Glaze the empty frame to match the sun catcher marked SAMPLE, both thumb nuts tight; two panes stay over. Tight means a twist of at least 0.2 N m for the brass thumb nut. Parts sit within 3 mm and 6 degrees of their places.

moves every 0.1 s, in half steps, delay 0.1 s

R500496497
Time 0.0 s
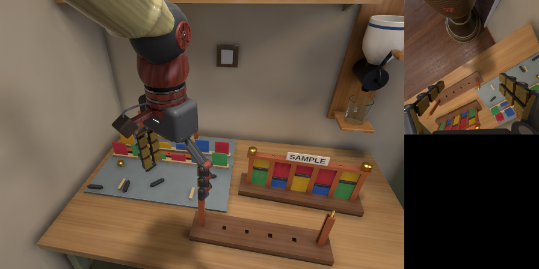C535 R486589338500600500425500566132e443464259

B502501500
B508503500
B515505500
B522508500
B529511500
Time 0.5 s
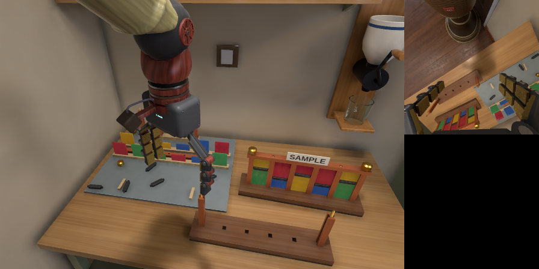C535 R487588342500600500425500566132e444465263

B534513500
B537513500
R498496494 B539514500
B540515500
B538514500
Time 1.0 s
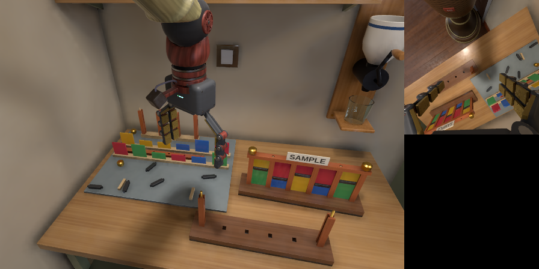C535 R494589361500600500425500566132e451465280

B535513500
B531511501
B525509500
B518506500
B510504500
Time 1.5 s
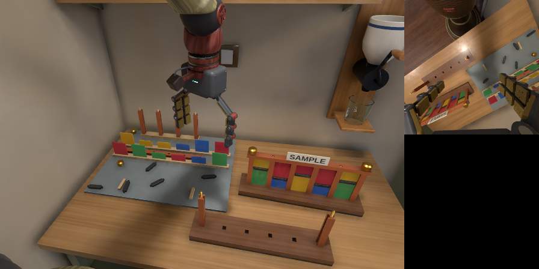C535 R501589377500600500425500566132e457464297

hold
hold
hold
hold
hold
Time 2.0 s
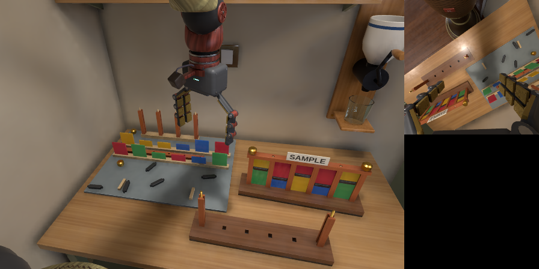C535 R501589378500600500425500566132e458464299

R502502499
R499510496e503516505
R498526494e502534503
R498542494e503546508
R500550497e505548511
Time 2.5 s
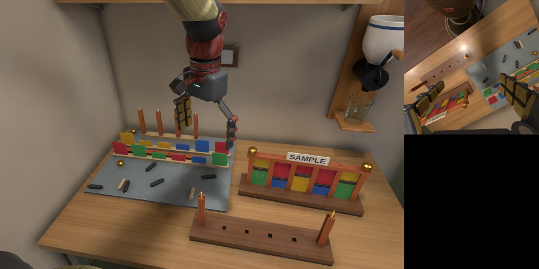C535 R501593379500600500425500566132e458468300

R502548499e505546511
R500540497e505544507
R500534497e502542503
R499536496e503544505
R499538496e503544505
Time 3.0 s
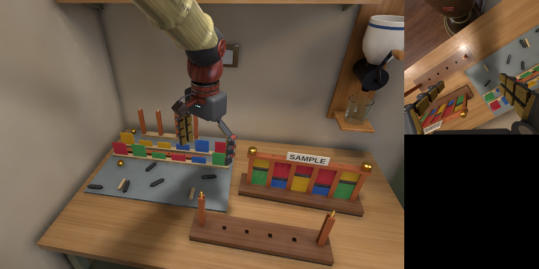C535 R501606379500600500425500566132e458479300

R500530497e502542503
R500514497e501530502
hold
hold
hold
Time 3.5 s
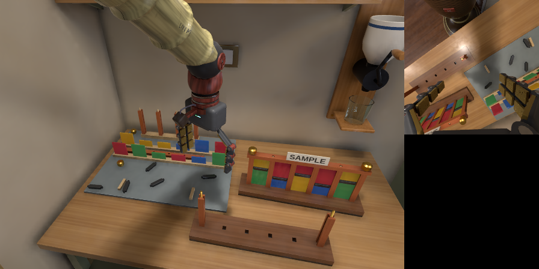C535 R501611379500600500425500566132e458487300

hold
R500488500500500500460
R499478506500494500460
R496482532500478500460
R493496563500458500500
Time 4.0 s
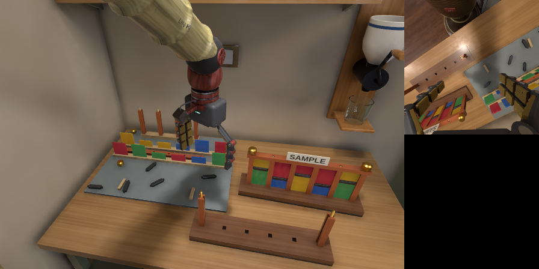C535 R501609380500600500422500563131e458487299

R491506592500444500460
R490508605501436502460
R489508606501432502460
R489506603503430500460
R489506603503430500460
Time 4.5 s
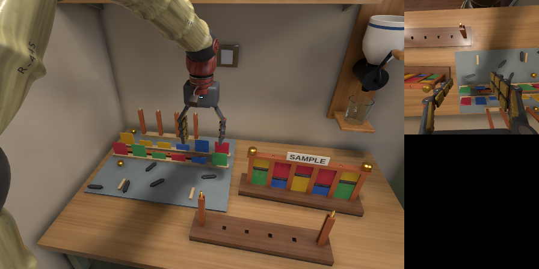C535 R498611406500600499401500513092e462493317

R489506606503432500460
R490508607503432500460
R489508606503432500460
R489506606504432499500
R489506606504432499500
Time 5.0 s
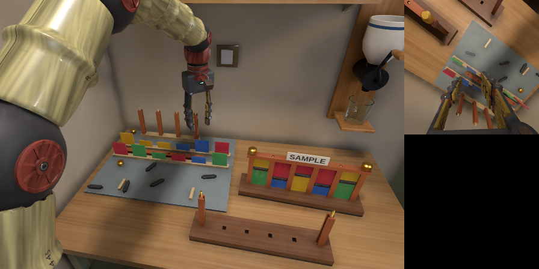C535 R495613435500600499413499451046e464507339

R489506606503432500500
R490506605503432500500
R490506597503436500500
R490506587503442500500
R491506575503450500500
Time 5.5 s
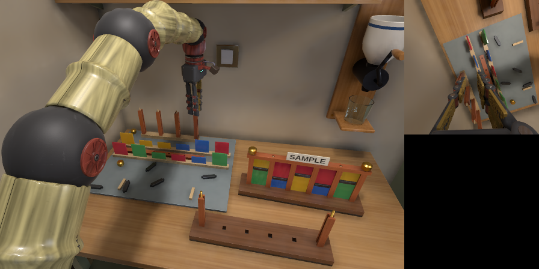C535 R492616463500600499457499410029e465528360

R494506561504460499500
R496510537504474499500
R500514510
R501510494
hold
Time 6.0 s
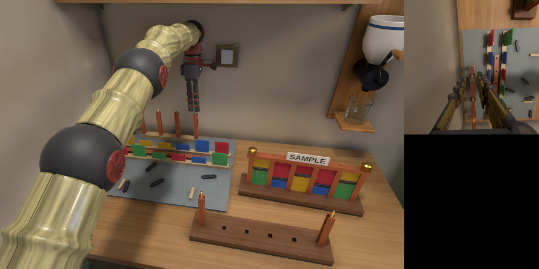C535 R491620475500600500481500402029e466547372

hold
hold
hold
hold
hold
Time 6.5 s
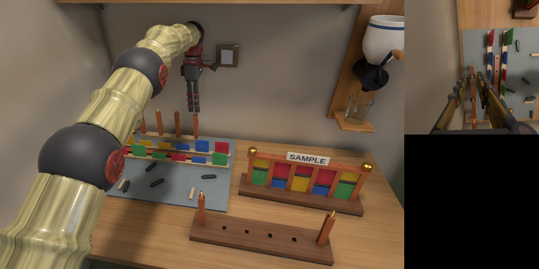C535 R491620475500600500481500402029e466547372

R500494490
R499492488
hold
hold
hold
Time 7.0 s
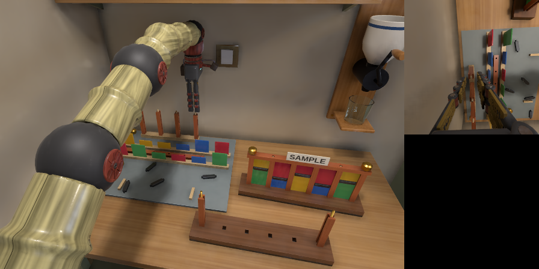C535 R491619474500600500481500402029e466545371

hold
R500504493
R500514493
R498532494498498501500
R499544496
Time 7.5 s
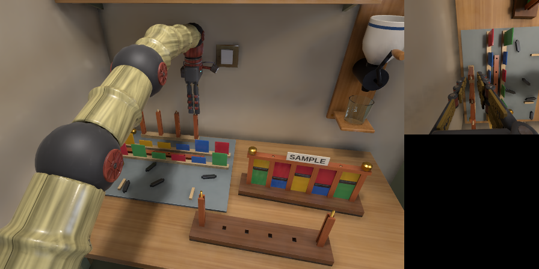C535 R491622474500600500481500402029e466546371

R499550496
R499544496503500500480
R500534493
R500520493
R498506494
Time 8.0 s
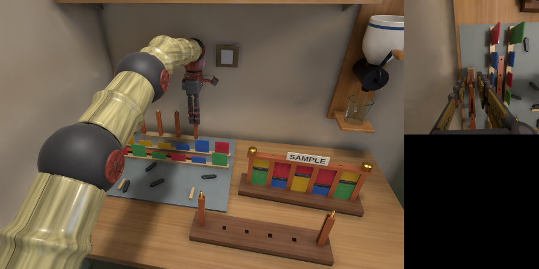C535 R491634474500600500482500402027e466550372

hold
hold
R501496494
hold
hold
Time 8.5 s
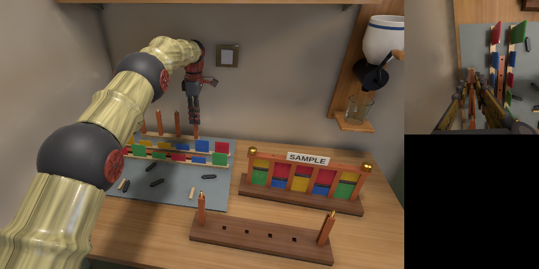C535 R491635474500600500482500402017e466550372

R499482496
R499462496
R498432494
R501412487
R508410463e503454483
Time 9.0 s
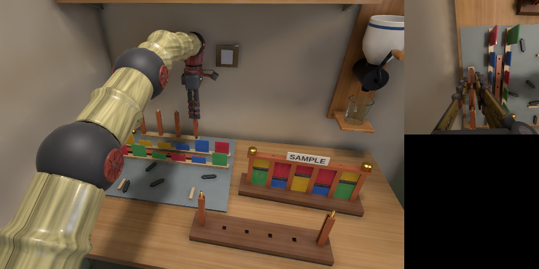C535 R491626474500600500482500402017e466547371

R513426432e504418461
R518446407
R519466394497502500500
R520482386497502500500
R523486376
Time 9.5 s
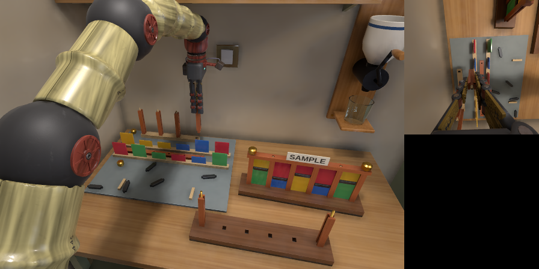C535 R495612454500600501481501402017e466521356

R525486368
R527484364
R527484364
R526486367
R526486367497502500500
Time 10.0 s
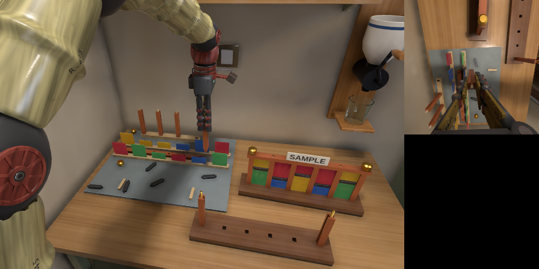C535 R502609419500600501481501402017e465500331

R526486367
R525484365
R525486365
R528490366
R529498367
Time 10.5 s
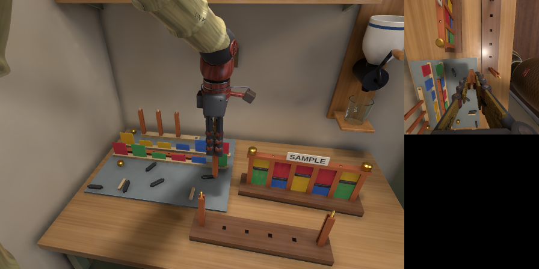C535 R508607384500600501480501402017e462488306

R526518380497502500500
R519554406
R514580439
R508586473
R501572492
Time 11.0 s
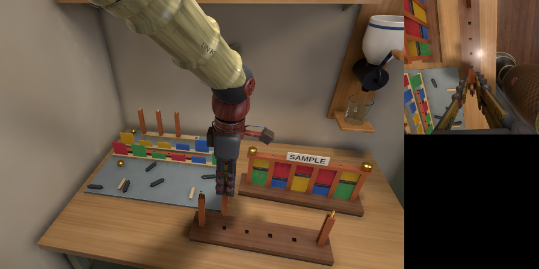C535 R513619360500600500479500402017e461486294

R499548498
R498526497
R499506496
hold
hold
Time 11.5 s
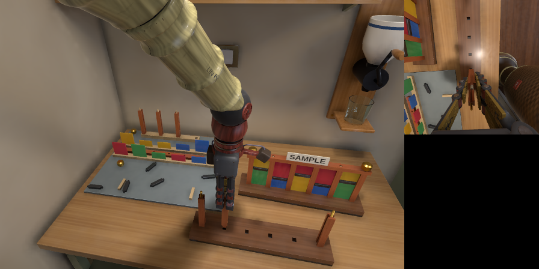C535 R513629360500600500479500402017e465489299

hold
hold
hold
R500498500
R501498502
hold
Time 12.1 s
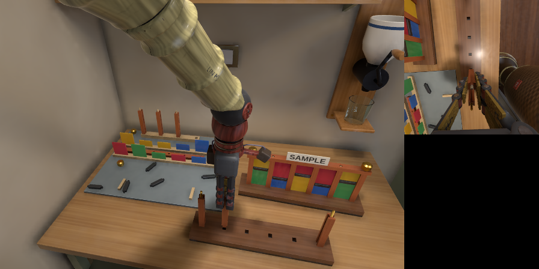C535 R513629360500600500479500402017e465489299

hold
hold
R499502498
R500510500
R500514500
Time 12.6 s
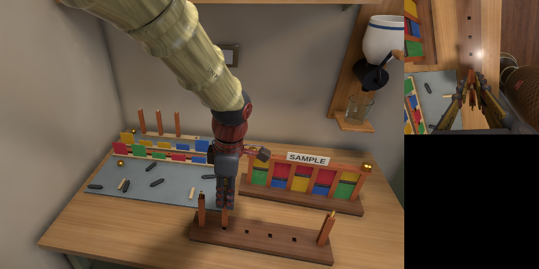C535 R513630360500600500479500402017e465490299

R500514497
R499514496
R499516496
R499522496
R499528496
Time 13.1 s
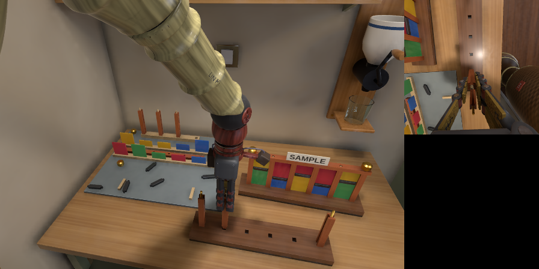C535 R514632361501600500479501402017e467491301

hold
R497528495
hold
hold
R495516493
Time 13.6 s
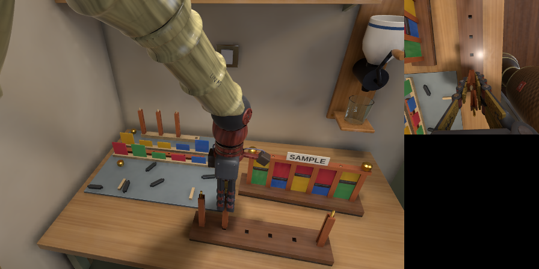C535 R514633361501600500479500402017e467491302

R494510492
R497504492
R497498492
hold
hold
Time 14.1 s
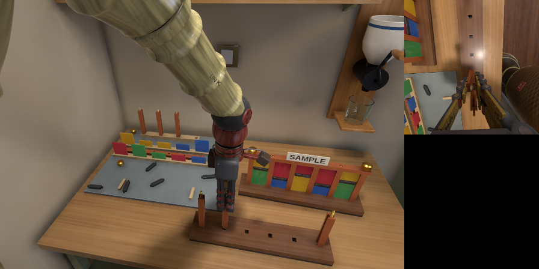C535 R514633361500600500479500402017e467491301

hold
hold
hold
R500490497
R499486496
R499494496
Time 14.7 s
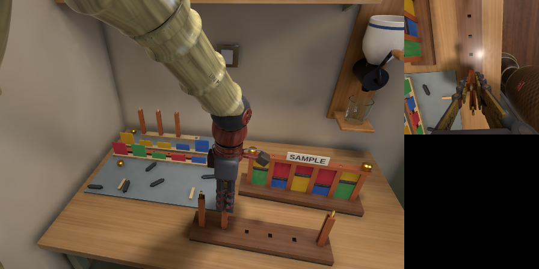C535 R514632361500600500479500402017e466491301

R499506496
R500514497
R502514499
R500518497
R499522496
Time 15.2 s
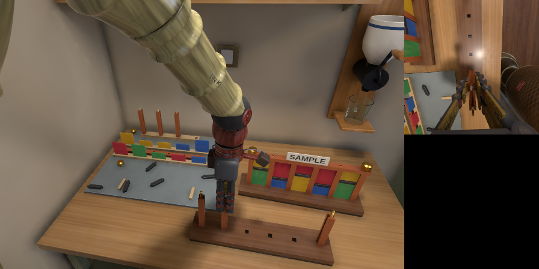C535 R514633360500600499479499402017e467491302

hold
R498522497
hold
hold
R497514495
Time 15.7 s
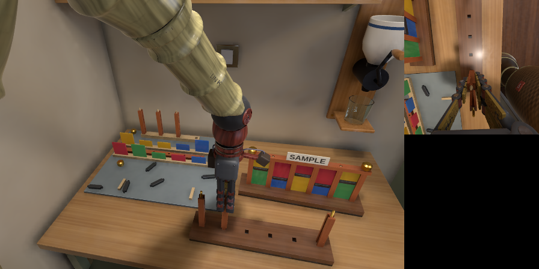C535 R514633361500600499479499402017e468491303

R497508495503500500500
R497502495
R497496495
hold
hold
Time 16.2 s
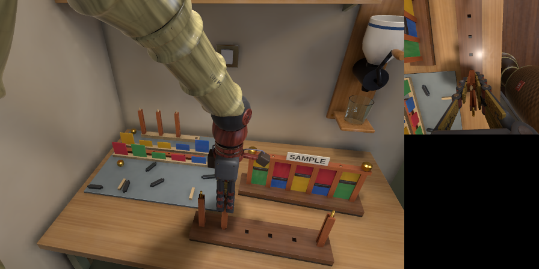C535 R514633361500600499479500402017e467491302

hold
R499496496
hold
hold
R500492497
R500488497
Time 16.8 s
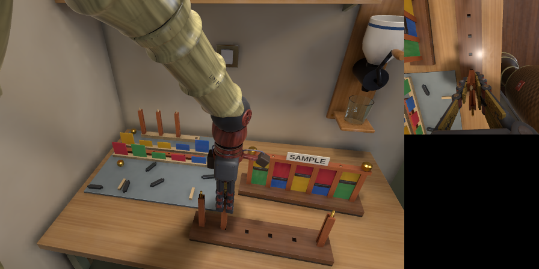C535 R513633360500600500479500402017e467491301

R500496497
R500508497
R500514497
R500512497
R500518497
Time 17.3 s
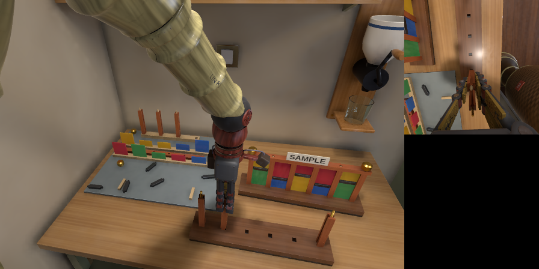C535 R513633360500600499479499402017e467491302

R499522496
R499522496
hold
hold
R497522495
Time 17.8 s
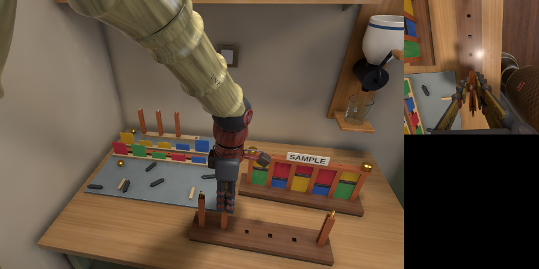C535 R514633360500600499479499402017e468491303

hold
R497514495
R497508495
R497500495
R497496495
